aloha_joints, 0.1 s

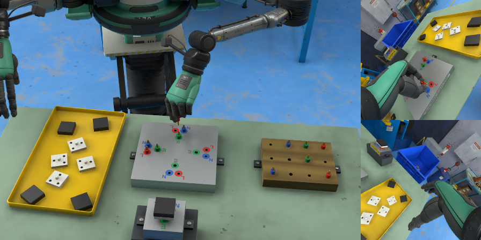R joints 98 69 -59 100 -103 88 -153, 539 -344 272, 0 0 -100, 100 0 0, 96, tips 15 -12 123, 21 106 124, 4 106 125, -13 107 122, -28 104 102. L joints 99 51 -91 121 69 -59 37, 468 52 90, 0 1 -100, -77 64 1, 1, tips 15 -35 124, 16 -57 125, 7 -45 63, -10 -42 56, -22 -42 51. Torso joints 229. Base. Camera 1456 -86 997, -73 11 -68, 15 99 0
[1.729, 0.883, -1.584, 2.110, 1.212, -1.030, 0.638, 0.01, 0.015, -0.035, 0.124, 0.016, -0.057, 0.125, 0.007, -0.045, 0.063, -0.010, -0.042, 0.056, -0.022, -0.042, 0.051, 1.702, 1.200, -1.023, 1.739, -1.804, 1.536, -2.662, 1.00, 0.015, -0.012, 0.123, 0.021, 0.106, 0.124, 0.004, 0.106, 0.125, -0.013, 0.107, 0.122, -0.028, 0.104, 0.102, 0.229, 0.000, 0.000, 0.000]

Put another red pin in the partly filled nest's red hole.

[1.704, 0.876, -1.595, 2.111, 1.181, -1.008, 0.649, 0.00, 0.016, -0.045, 0.120, 0.018, -0.046, 0.122, 0.007, -0.045, 0.063, -0.010, -0.042, 0.056, -0.021, -0.041, 0.051, 1.702, 1.201, -1.022, 1.740, -1.803, 1.536, -2.662, 1.00, 0.015, -0.012, 0.123, 0.021, 0.106, 0.124, 0.004, 0.106, 0.125, -0.013, 0.107, 0.122, -0.028, 0.104, 0.102, 0.229, 0.000, 0.000, 0.000]
